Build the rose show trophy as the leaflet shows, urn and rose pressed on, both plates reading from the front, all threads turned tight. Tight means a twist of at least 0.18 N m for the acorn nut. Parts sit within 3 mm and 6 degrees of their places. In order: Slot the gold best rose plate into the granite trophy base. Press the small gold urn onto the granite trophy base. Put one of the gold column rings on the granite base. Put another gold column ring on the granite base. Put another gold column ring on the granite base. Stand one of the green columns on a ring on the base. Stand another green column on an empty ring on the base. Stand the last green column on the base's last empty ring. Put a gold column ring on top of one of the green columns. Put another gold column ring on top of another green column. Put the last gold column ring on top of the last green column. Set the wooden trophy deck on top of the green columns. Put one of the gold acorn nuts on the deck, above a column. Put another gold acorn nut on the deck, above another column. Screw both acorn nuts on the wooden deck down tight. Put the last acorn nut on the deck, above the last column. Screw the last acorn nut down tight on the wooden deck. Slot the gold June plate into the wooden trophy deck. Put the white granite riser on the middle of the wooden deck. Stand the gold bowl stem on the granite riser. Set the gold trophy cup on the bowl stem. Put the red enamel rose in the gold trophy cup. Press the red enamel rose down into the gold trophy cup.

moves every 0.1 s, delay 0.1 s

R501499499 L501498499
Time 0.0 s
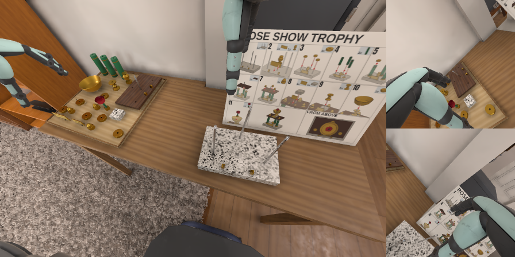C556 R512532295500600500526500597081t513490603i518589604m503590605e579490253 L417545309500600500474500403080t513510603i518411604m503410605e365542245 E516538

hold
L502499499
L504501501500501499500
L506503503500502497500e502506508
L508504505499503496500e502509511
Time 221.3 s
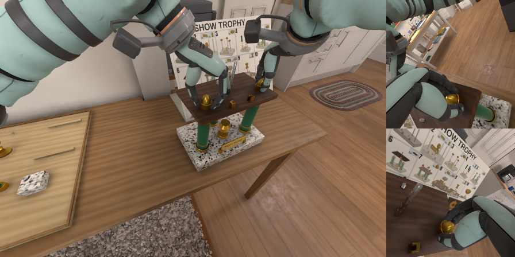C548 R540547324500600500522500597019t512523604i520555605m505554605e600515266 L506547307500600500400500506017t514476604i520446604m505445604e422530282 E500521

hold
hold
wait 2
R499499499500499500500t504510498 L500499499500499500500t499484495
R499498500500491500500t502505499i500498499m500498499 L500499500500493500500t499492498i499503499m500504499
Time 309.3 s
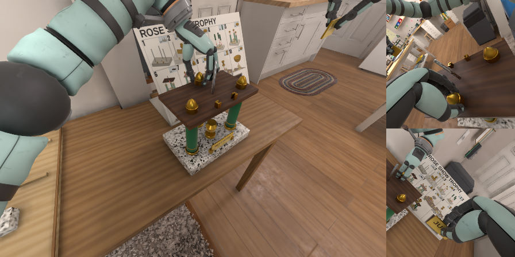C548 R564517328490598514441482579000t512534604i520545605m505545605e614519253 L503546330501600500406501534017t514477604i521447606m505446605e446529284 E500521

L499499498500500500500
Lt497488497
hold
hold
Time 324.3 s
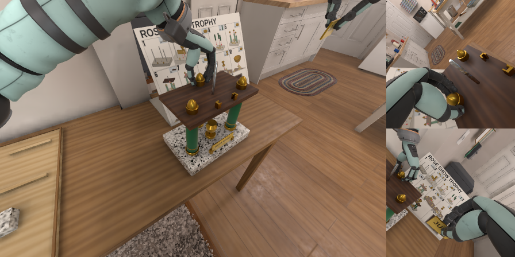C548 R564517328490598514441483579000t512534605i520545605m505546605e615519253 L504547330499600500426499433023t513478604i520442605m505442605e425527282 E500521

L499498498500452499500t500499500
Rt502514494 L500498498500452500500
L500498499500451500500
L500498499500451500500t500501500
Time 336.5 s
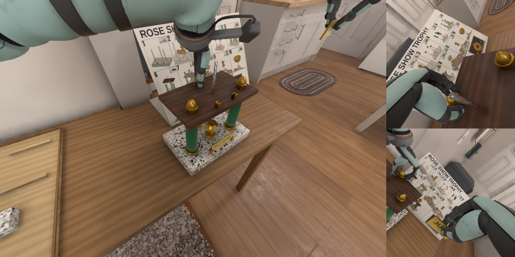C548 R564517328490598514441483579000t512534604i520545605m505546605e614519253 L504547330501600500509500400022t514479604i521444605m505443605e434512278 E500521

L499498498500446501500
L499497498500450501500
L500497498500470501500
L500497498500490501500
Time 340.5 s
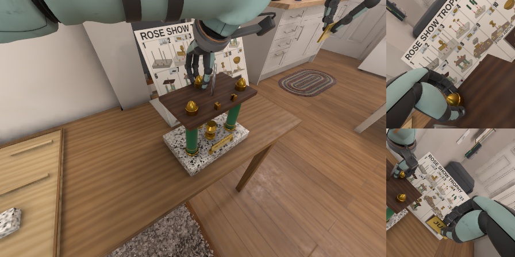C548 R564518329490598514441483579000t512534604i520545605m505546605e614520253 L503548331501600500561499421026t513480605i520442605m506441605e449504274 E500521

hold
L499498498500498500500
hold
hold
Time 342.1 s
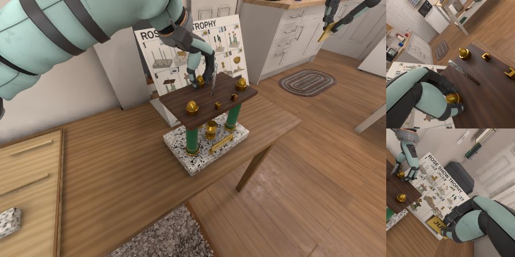C548 R564518329490598514441483579000t512534604i520545605m505546605e615520253 L504548330499600500419499442016t515475604i519446605m505445605e425527282 E500521

L500498500500552499500t498484495i500506499m500507498
L500498500500548499500t498486496i499505499m500507498
L501498499500530499500t497487496i499504499m500506498
L501499499500511500500t497489497i499504499m500505498
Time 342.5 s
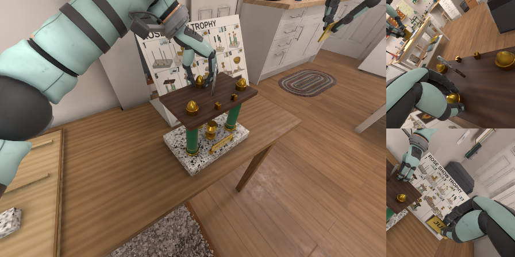C548 R564518329490598514441483579000t512534604i520545605m505546605e615520253 L503548331500600500401500510017t515476604i520446605m506445605e435533285 E500521

Lt496491497i499502499m500503498
Lt496492498
L499499499m500503499
Lt496492498i500502500
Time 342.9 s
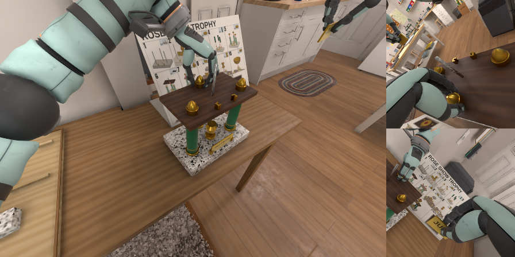C548 R564518329490598514441483579000t512534604i520545605m505546605e615520253 L503548331500600501401500515018t514476605i520445605m506445605e439533285 E500521

hold
Rt502513495i498492497
Lt497493498
L501499499499493500500t499497500i500501500m500501500
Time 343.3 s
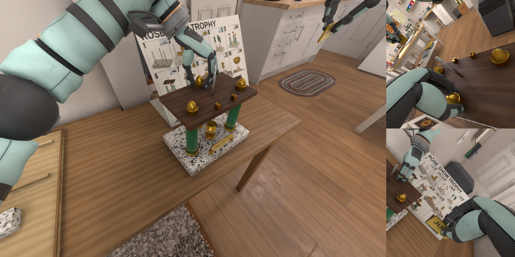C548 R564518329490598514441483579000t512534604i520545605m505546605e615520253 L503548331500600501401500515019t513476605i520445605m506444605e438533285 E500521

L501498499499483500500t500501500i500499500m500499500
L500498499500469500500t500501500i500498500
L500499499500456500500t500501500i500497500m500498500
L499498498500451500500t500501500m500497500
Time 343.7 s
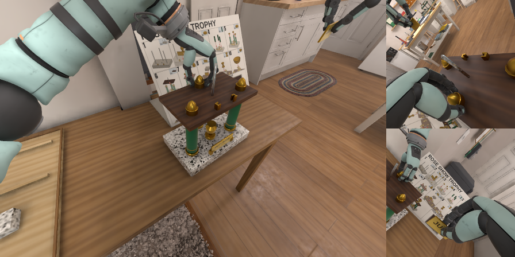C548 R564518329490598514441483579000t512534604i520544605m505546605e614520253 L504548331499600500402499478022t513479605i520444605m506443605e432533284 E500521

L499498497500450499500m500498500
L500498498500449499500t501500499
L500498499500449500500
L500498499500449500500t500501500
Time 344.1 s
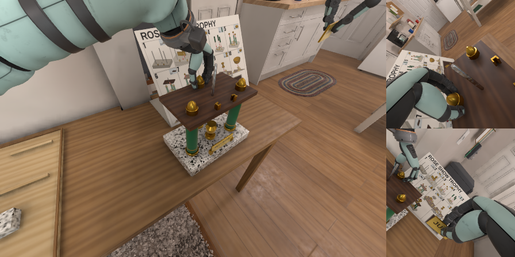C548 R564518329490598514441483579000t512534604i520544605m505546605e615520253 L504548331500600499446499416025t513479605i520442605m506441605e425524281 E500521

L499498499500449500500
L499498498500448500500
L500498498501448500500m499500500
L499497499501449501500
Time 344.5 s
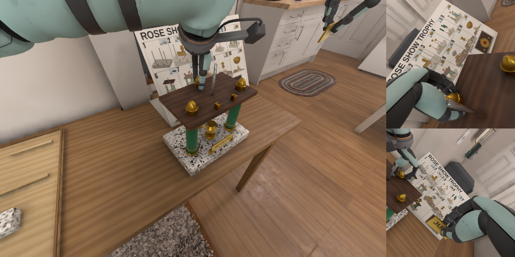C548 R564518329490598514441483579000t512534604i520544605m505546605e614520253 L504548331501600499522499402026t513480605i520442605m506441605e437510277 E500521

L499497498500450501500
L500497498500466501500
L500497498500487501500
hold
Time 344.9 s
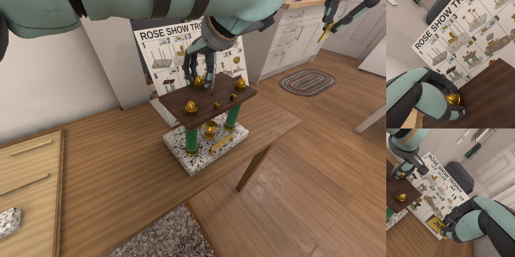C548 R564518329490598514441483579000t512534604i520544605m505546605e614520253 L503548331500600500573500432026t513480605i520442605m505441605e457503272 E500521

hold
L499499498500509500500t499497500i500502500m500502500
L500499498500520500500i500501500m500501500
L499499498499534499500t500489497i499505499m500505498
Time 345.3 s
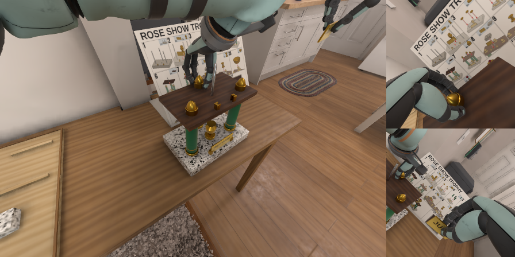C548 R564518329490598514441483579000t512534604i520544605m505546605e614520253 L503548331500600500566500425024t513479605i520443605m505442605e456503272 E500521

L498499499499545499500t500497500i500502500m500502500
L498498499500550499500t500494498i499503499m500503499
L499498499500551499500t501483495i499508498m500507498
L499499499500551500500t502473489i498513495m500512495
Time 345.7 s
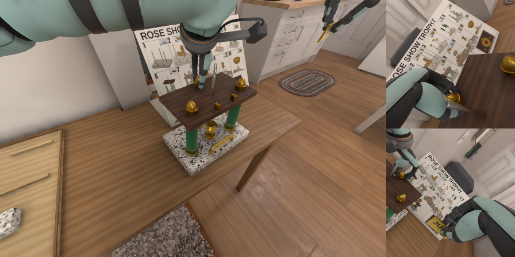C548 R564518329490598514441483579000t512534604i520544605m505546605e614520253 L504548331500600499504499400020t513476604i520444605m505444605e438509277 E500521

L499498499500552500500t502475490
L499498499500552499500t502476491i498512496
L499498499499551499500t502477491m500510496
L500498499499551499500t502479492i499510497m500509496
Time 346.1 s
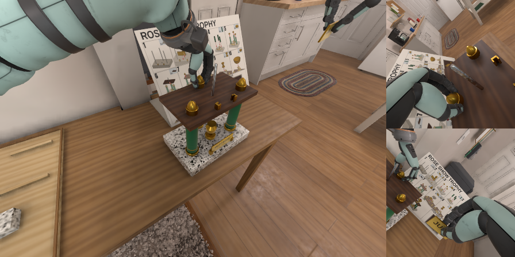C548 R564518329490598514441483579000t512534604i520544605m505546605e615520253 L504548330499600500432499427017t513475604i520445605m505445605e425524281 E500521

L500498499500551499500t501481493m500508497
L500498499500551499500t501483494i499508498m500507498
L500498499499548499500t500484495m500506498
L501498498499530499500t500486496i498507498
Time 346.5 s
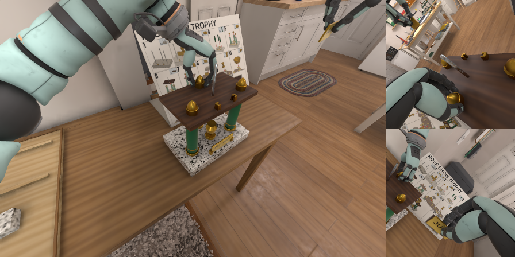C548 R564518329490598514441483579000t512534604i520544605m505546605e615520253 L503548331499600500400499496018t514475604i521445605m505445605e431533284 E500521

L501499498t499487496m500505498
L500498498500502500500t499488496i499506498
L500498498i499505499m500504499
L500498498500499500500t499491498i499504499m500503499
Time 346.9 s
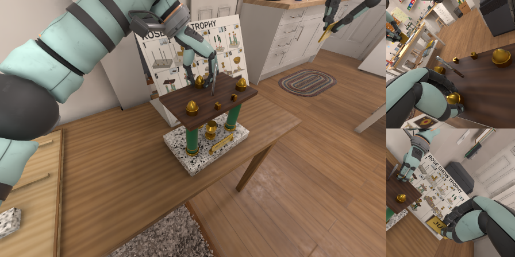C548 R564518329490598514441483579000t512534604i520544605m505546605e615520253 L504548331500600500401500513018t513476604i520445605m505445605e438533285 E500521

L500498498500491500500t500497500i500501500m500501500
L500498499500481500500t501500500i500499500m500499500
L500499499500468500500t501500500m500498500
L500499498500456500500t501501500i500497500m500497500
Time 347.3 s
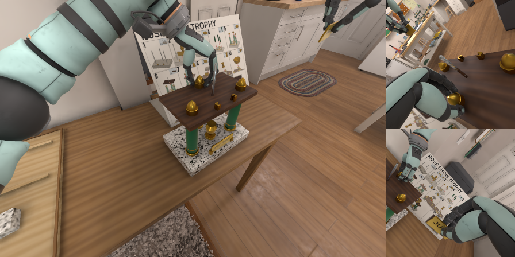C548 R564518329490598514441483579000t512534604i520544605m505546605e615520253 L504548331499600500400499492021t513478605i520444605m505445605e434533285 E500521

L499498497500451499500i500498500m500498500
L499498498500450499500i500499500
L500498499500450500500t500501499
L500498499500449500500
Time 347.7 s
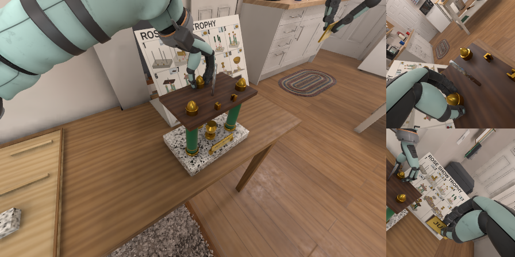C548 R564518329490598514441483579000t512534604i520544605m505546605e615520253 L504548331499600499433499426024t514479605i520442605m505442605e425527282 E500521

L499498499500449500500
L499498498500450500500
L499498498501450500500t499500500i500499500m500499500e539470490
L499498499501449501500
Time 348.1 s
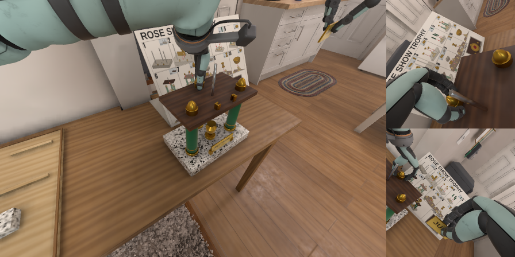C548 R564518329490598514441483579000t512534604i520544605m505546605e614520253 L504548331501600499504499400025t513480604i520442605m505442605e433513278 E500521

L499497499500449501500
L500497498500453500500
L500497497501471500500
L500497497500490501500
